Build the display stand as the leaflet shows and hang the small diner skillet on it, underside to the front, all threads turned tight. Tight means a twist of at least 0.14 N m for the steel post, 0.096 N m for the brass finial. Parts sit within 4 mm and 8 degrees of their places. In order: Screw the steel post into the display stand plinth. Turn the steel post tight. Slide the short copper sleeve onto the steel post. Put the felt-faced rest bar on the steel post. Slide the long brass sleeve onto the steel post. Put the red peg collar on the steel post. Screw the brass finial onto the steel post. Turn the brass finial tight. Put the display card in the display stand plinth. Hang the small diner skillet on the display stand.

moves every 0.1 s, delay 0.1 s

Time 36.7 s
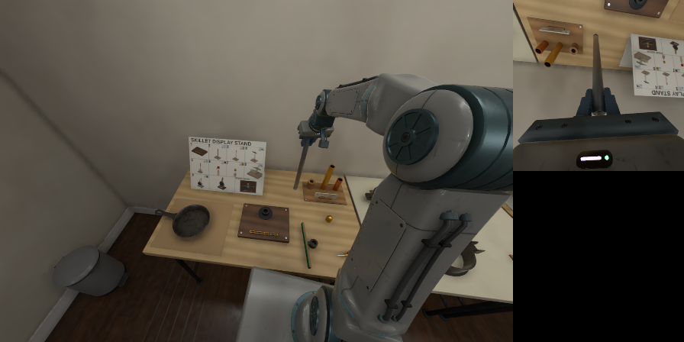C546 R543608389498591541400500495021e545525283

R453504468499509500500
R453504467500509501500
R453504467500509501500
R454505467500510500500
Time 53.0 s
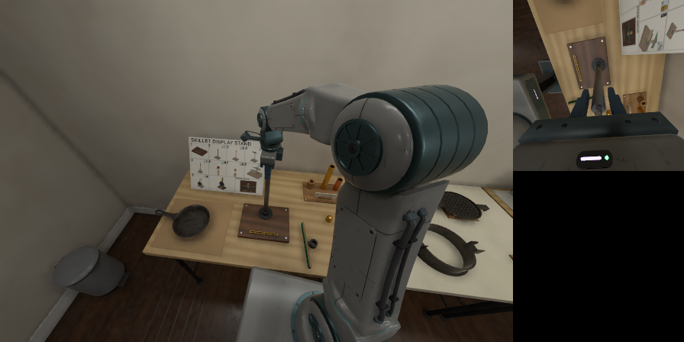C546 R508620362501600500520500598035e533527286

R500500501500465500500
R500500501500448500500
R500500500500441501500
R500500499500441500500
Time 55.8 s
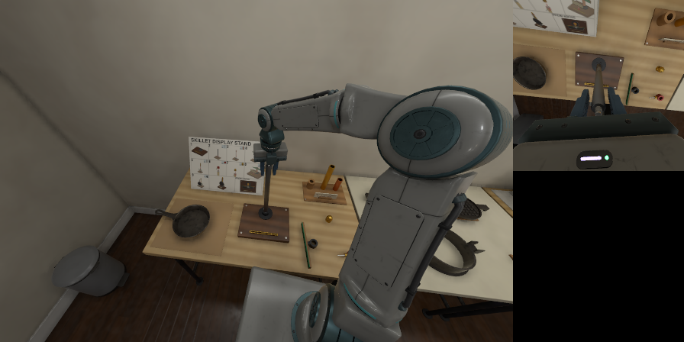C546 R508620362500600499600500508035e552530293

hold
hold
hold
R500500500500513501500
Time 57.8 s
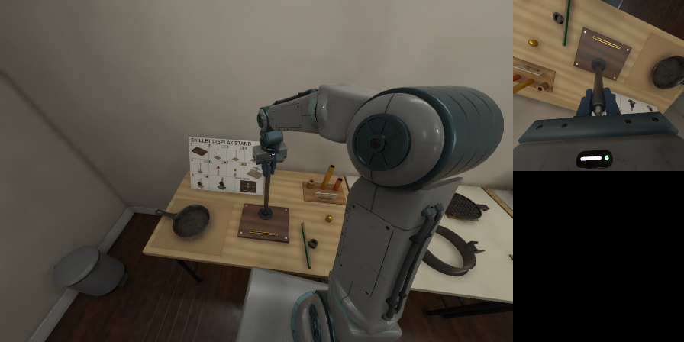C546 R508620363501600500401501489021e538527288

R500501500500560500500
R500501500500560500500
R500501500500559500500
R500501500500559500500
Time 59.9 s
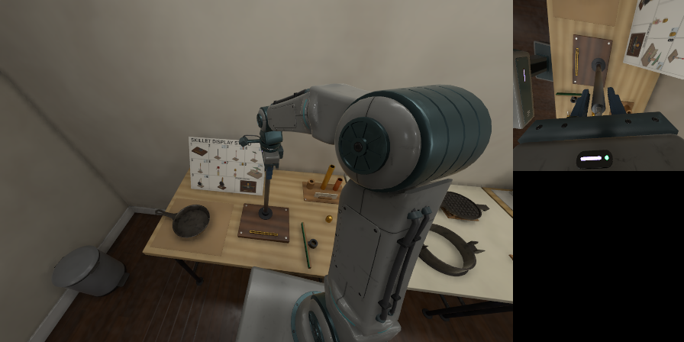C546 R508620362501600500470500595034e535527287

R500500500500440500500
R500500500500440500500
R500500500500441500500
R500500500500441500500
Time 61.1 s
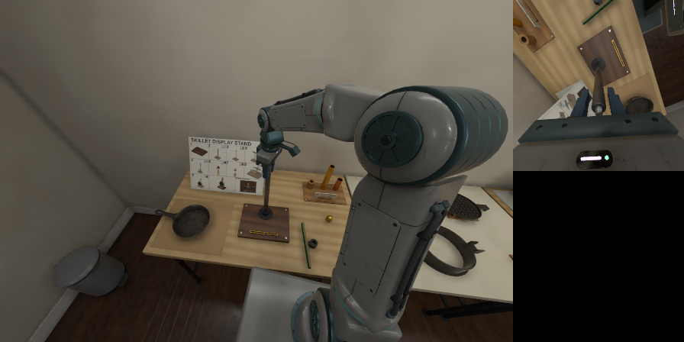C546 R508621362500600500457500410034e541527289

R500499500501441500500
R500500500501441500500
R500500499500440500500
R500500500500440500500
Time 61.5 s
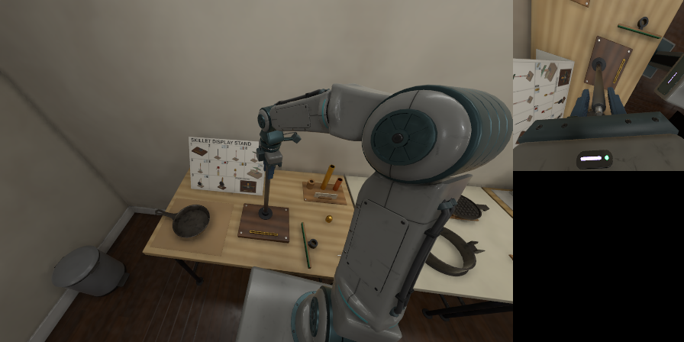C546 R508620362500600500548500412034e545528291

R500500500500441500500
R500500500500441500500
R500500500500441501500
R500500500501444501500
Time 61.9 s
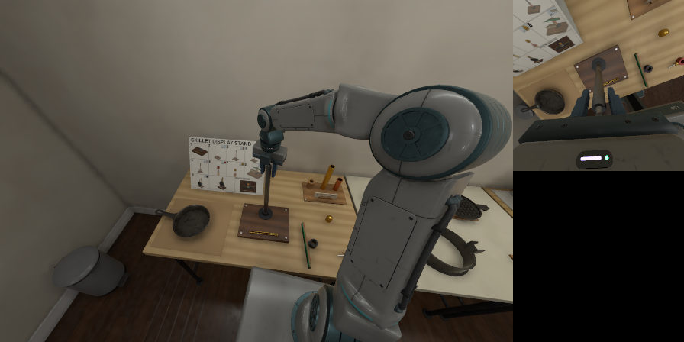C546 R508620363500600499594499466034e548529292

R501500499501464501500
R500500499500485500500
hold
R500500501500500500466
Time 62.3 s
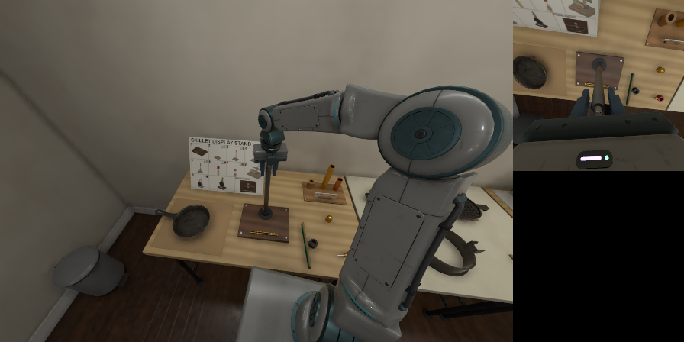C546 R508621362500600499600500509034e552530294

hold
hold
hold
R500499500500504501500
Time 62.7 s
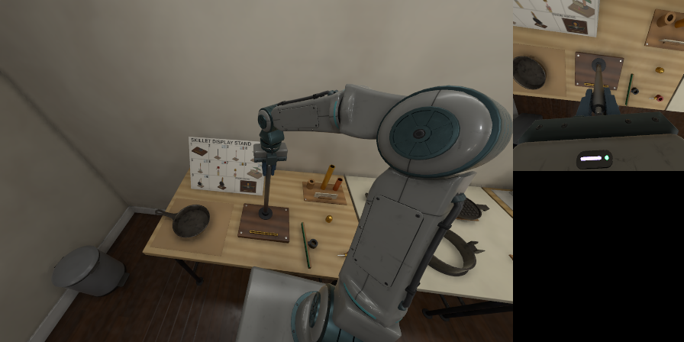C546 R508621363501600500600500509021e552530294

R500499500500523501500
R500500500500545501500
R499500500500557501500
R499500500500559500500
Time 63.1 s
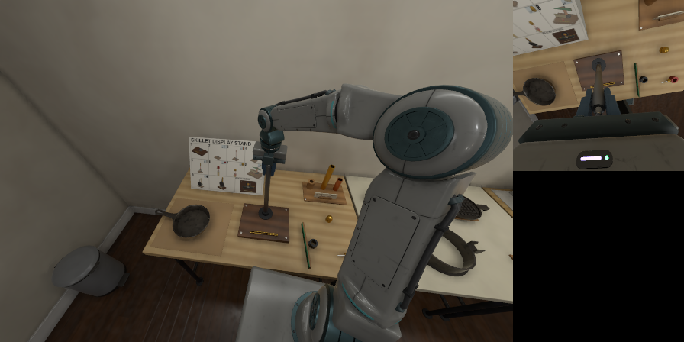C546 R508621363500600500591500458021e548529292

R499500500500559500500
R500500500500559501500
R500500500500559501500
R499500500500559500500
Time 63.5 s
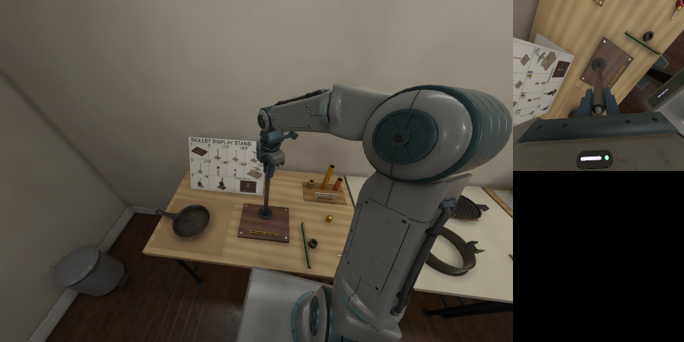C546 R508621362500600500531500405021e544528290

R499500500500559500500
R500500500500559500500
R500500500500559500500
R500500501500560500500
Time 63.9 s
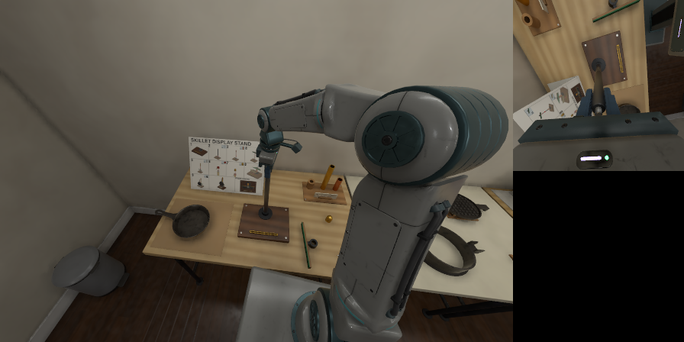C546 R508621362501600500451500413021e541527289

R500500501500560500500
R500500501500559500500
R500500501500559500500
R500500501500559500500
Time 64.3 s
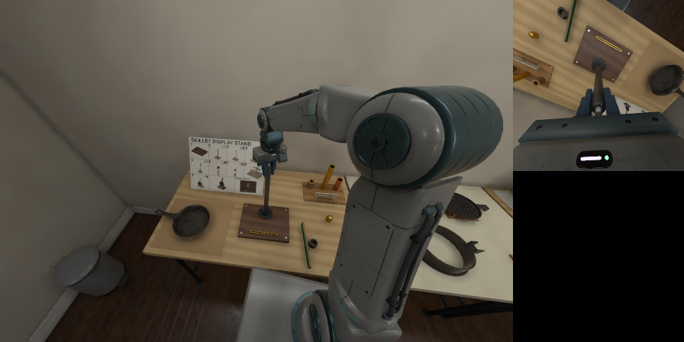C546 R508621362501600500405501468021e538527288

R500500501500559500500
R500500501500559500500
R500500501500560500500
R500500501500560500500
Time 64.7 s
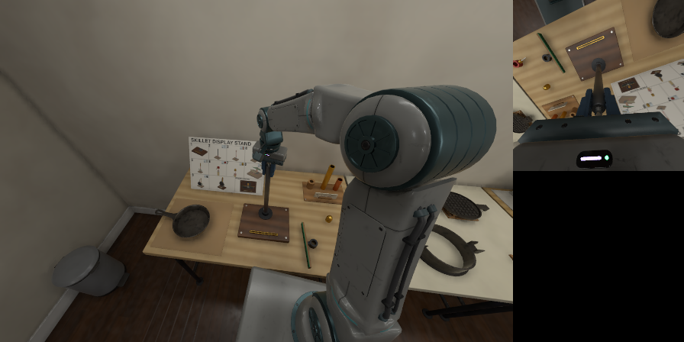C546 R508621362501600500418501557020e535527287

R500500500500560500500
R500500500500560500500
R500500500500560500500
R500501500500556500500
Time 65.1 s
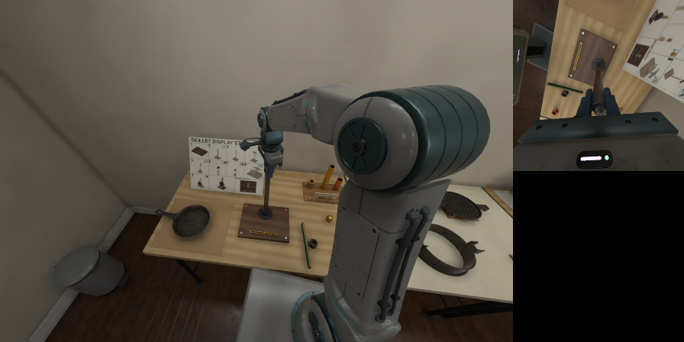C546 R508621362500600500487500599021e533527287

R500501500500537500500
R500500500500516500500
hold
hold
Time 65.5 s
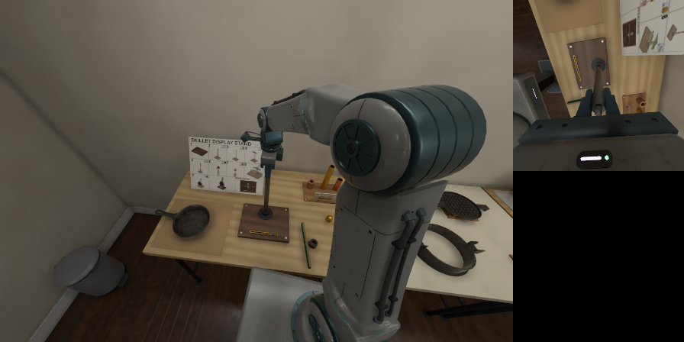C546 R508621362500600500519500598021e532527286

R500500500500501500513
hold
hold
hold
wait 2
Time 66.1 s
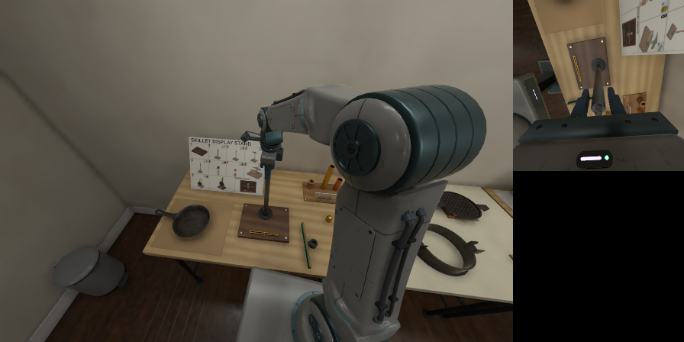C546 R508621362500600500520500598034e532527286

R500488500
R501475500500499500521
R508466499501496501500
R517469497501491502500
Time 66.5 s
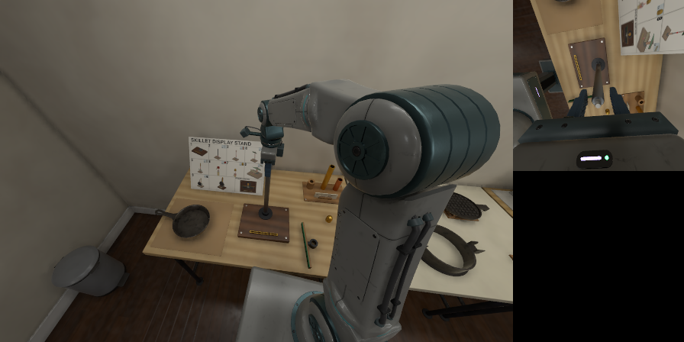C546 R509613362500600500518500598055e534525283

R532486495503483504500
R544507493504476506500
R551519491505472506500
R551521492506472506500
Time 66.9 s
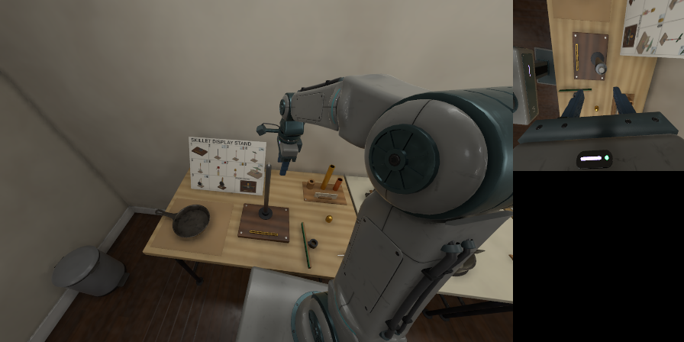C546 R525612360492600504488495599055e539523276

R551522492507472506500
R551522494507472505500
R551523497508472504500
R550525500510472504500
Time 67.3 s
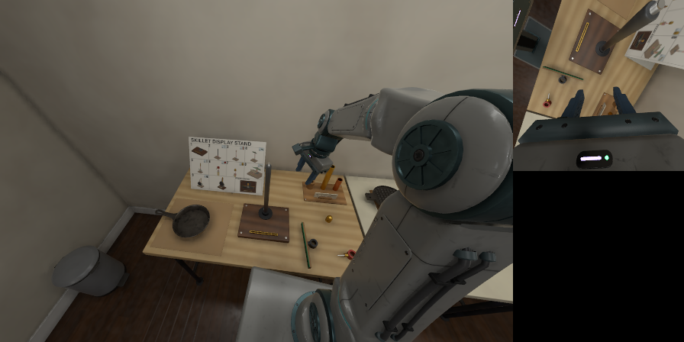C546 R545621357481598509452483586055e544523276

R549526503512472503500
R549527505514473502500
R547527510516475501500
R546528513517476500500
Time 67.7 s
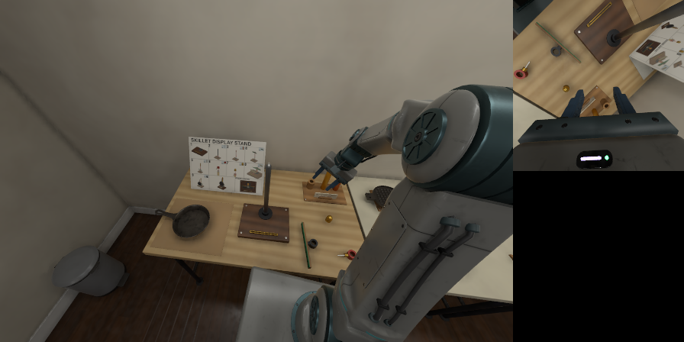C546 R564632360472594518426467558055e553526284

R545530518518476498500
R544532521519477496500
R542533525520479494500e545522521
R541533529520481492500e547525518
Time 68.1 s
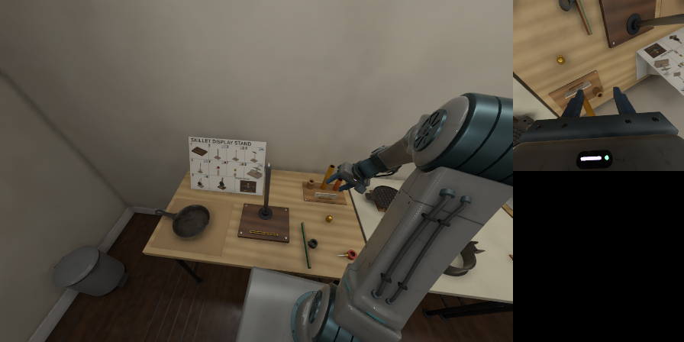C546 R580643367468590531413459527055e564531291

R539533532520482490500
R538534534520483488500
R536534535520484487500
R535533536520486487500
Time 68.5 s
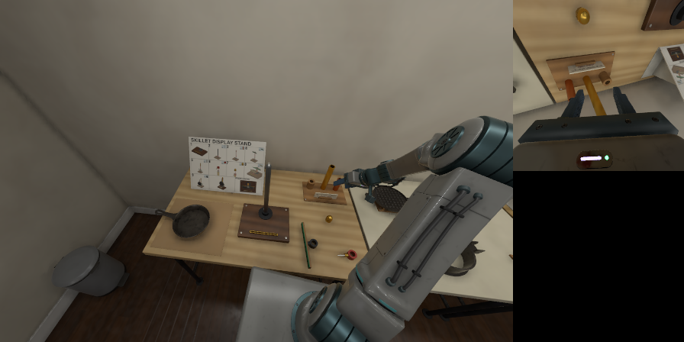C546 R598658382470582549405472490055e588547299

R533532537520487487500
R531530537520488487500
R525525531517490488500
R518518523513493491500
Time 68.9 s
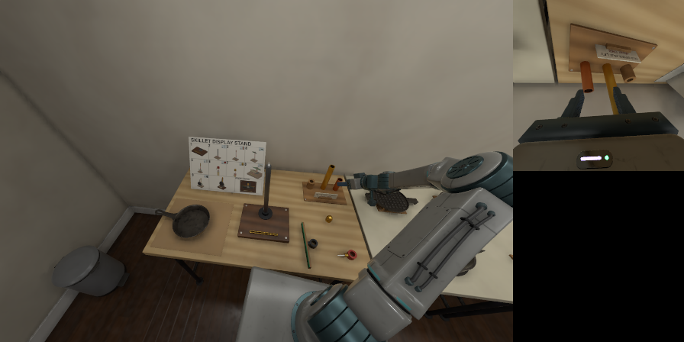C546 R609670394473573563405491471055e604561300

R509508513
R503502506503499498500
hold
hold
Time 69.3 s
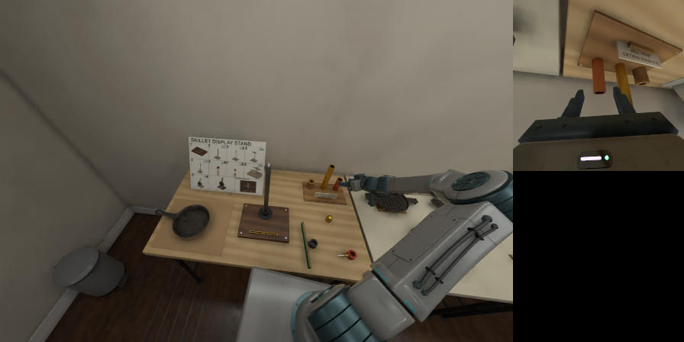C546 R613673399475569568406500466055e613571298

hold
hold
hold
R498500500
hold
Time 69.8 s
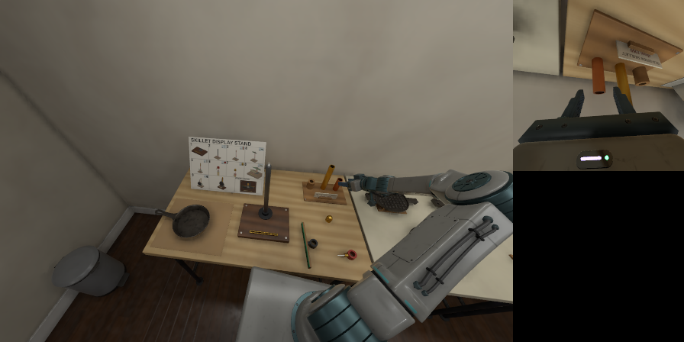C546 R613673399475569568406500466055e613571298

hold
R500500500
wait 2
R498504505500500500495
R497509510
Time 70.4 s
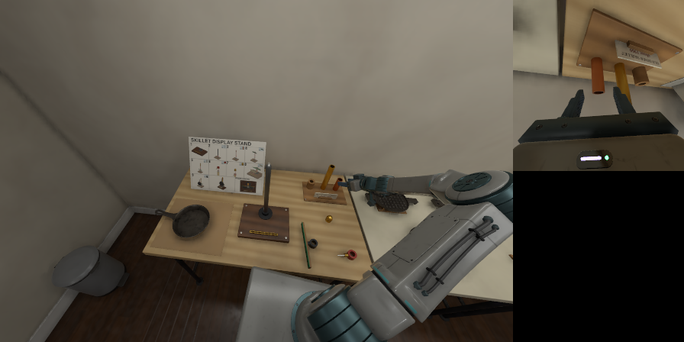C546 R612674400475569568406500466050e613572299

R494516516
R494518518500499500500
R494517516
R496512512
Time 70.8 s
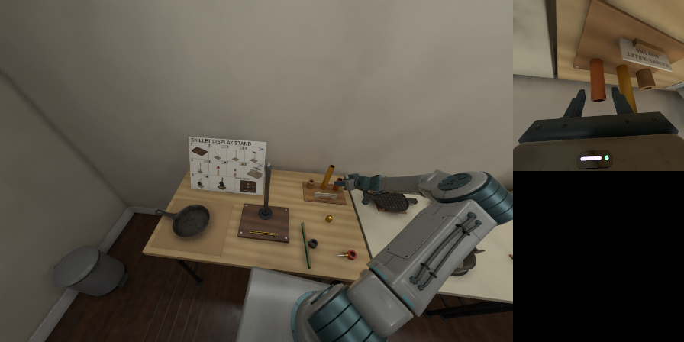C546 R610680406474569568406499465050e613579305

R497506506
R499502502
hold
R501500500500500500460
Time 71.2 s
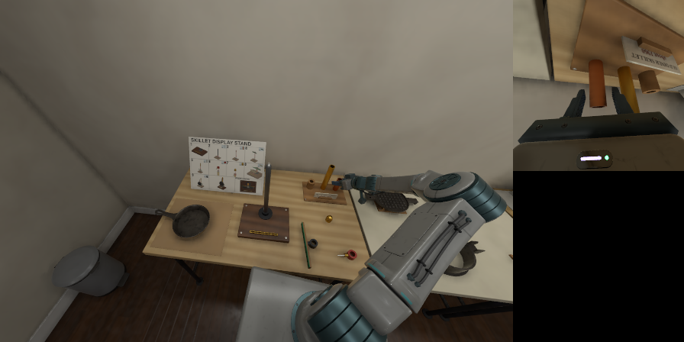C546 R609682408474569568406499465050e613580306

R500500500500500500460
R500500500500500500465
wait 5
R501499500
hold
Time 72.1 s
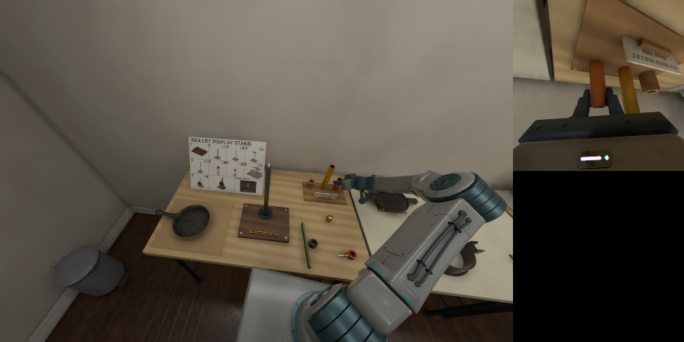C546 R609682408474569568406499465029e613580306

hold
hold
R500490500
R500479500
R500469499
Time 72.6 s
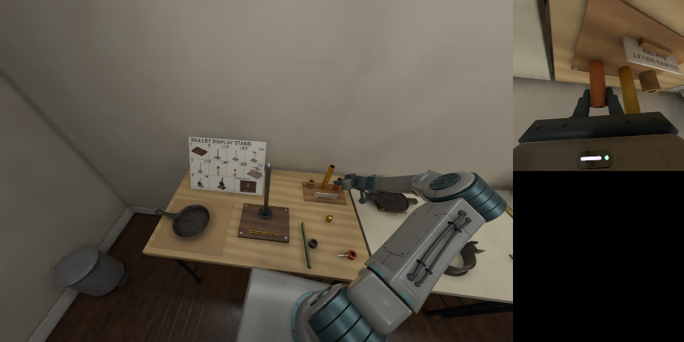C546 R609681408474569568406499465029e612580306

R500464498
R502458493495501499500
R503453486489503498500
R505450477481505496500
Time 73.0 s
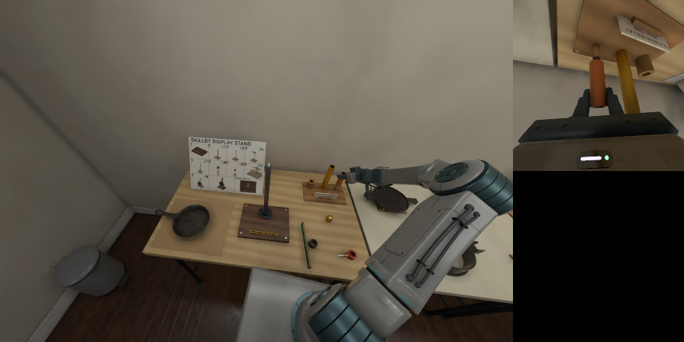C546 R610665406476572565406499466029e600562305

R506451469476506495500
R506450465475508494500
R503450464476510493500
R495450466481512493500
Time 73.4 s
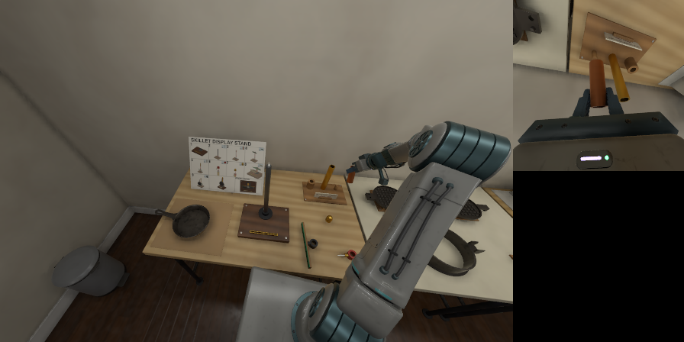C546 R612645393486590541403496476029e576545307

R486452469487514492500
R476455472494516491500
R469457476500517491500
R462461480505517491500
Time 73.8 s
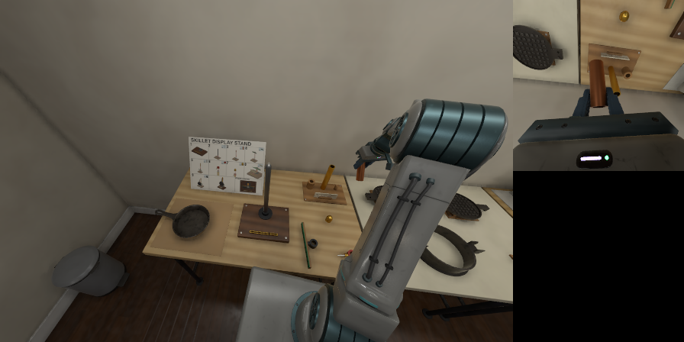C546 R606626381504596529400505497029e557532296

R458465483508516492500
R453470486509515493500
R450473488510513494500
R447476490509511496500
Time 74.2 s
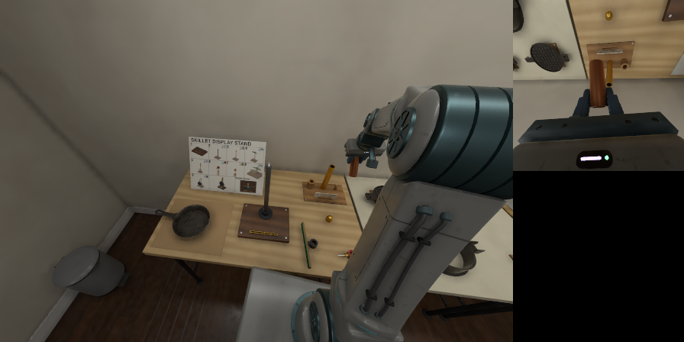C546 R589613374521591536403515520029e544524277

R446477491509510498500
R446479492509510499500
R446481492509509499500
R445482493509508499500
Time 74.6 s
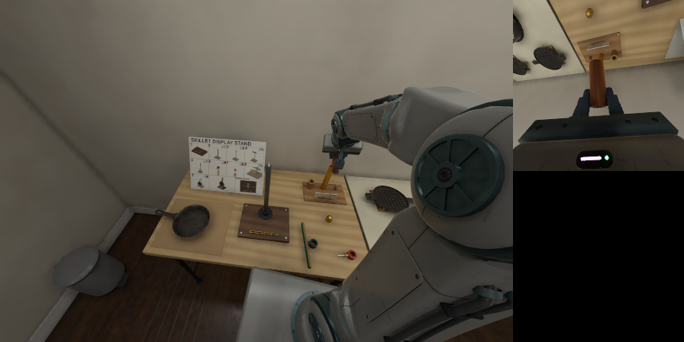C546 R567604371531584544408515535029e542521263

R444482493509507500500
R443483494508507500500
R443484494508506501500
R443484495508506501500
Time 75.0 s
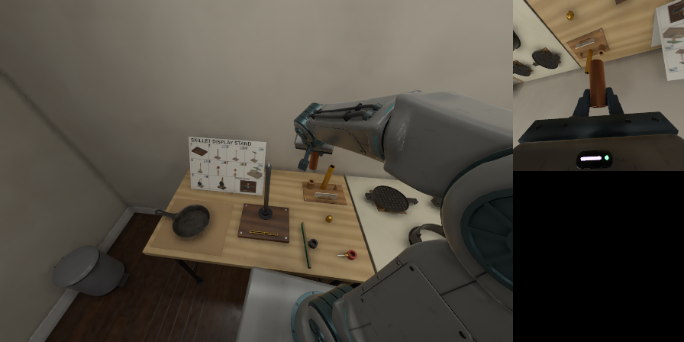C546 R544597368536578551412511546029e541521258

R443484494509505501500
R443485494508505501500
R445487495508505501500
R455489497506504501500
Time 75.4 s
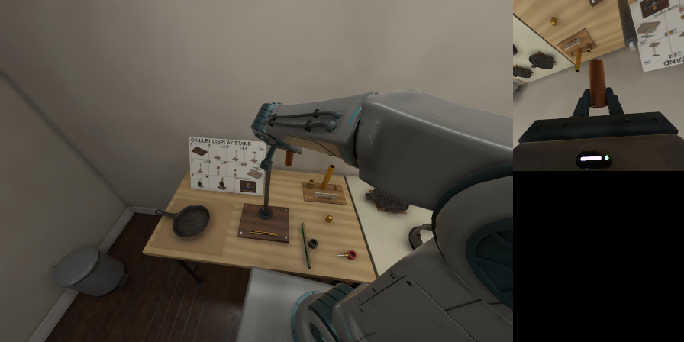C546 R522591366539572557416504553029e538521260

R468492498505502501500
R483495498
hold
R500499500500500500500
